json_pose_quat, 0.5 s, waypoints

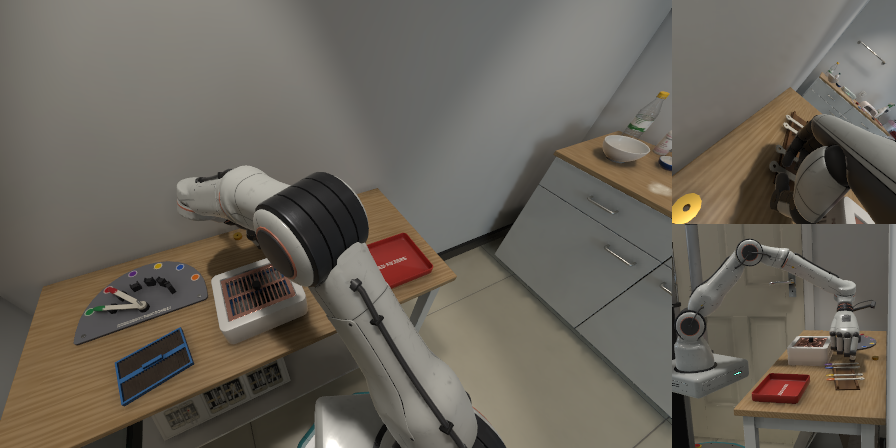R 599 301 24, 3 -5 -100, 46 -89 6, 3, tips 25 49 154, 25 84 157, 9 62 105, -14 57 94, -30 55 85. Base. Camera 23 154 671, 70 -4 -71, -6 -100 0
{"arm": {"position": [0.599, 0.301, 0.024], "rotation": [0.028, 0.971, 0.238, 0.007], "gripper": 0.003, "thumb": [0.025, 0.049, 0.154], "index": [0.025, 0.084, 0.157], "middle": [0.009, 0.062, 0.105], "ring": [-0.014, 0.057, 0.094], "little": [-0.030, 0.055, 0.085]}, "base": [0.000, 0.000, 0.000]}

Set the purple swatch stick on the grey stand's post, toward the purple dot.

{"arm": {"position": [0.598, 0.293, 0.013], "rotation": [0.027, 0.971, 0.238, 0.007], "gripper": 0.001, "thumb": [0.024, 0.050, 0.154], "index": [0.025, 0.083, 0.156], "middle": [0.008, 0.062, 0.104], "ring": [-0.014, 0.058, 0.093], "little": [-0.030, 0.055, 0.084]}}
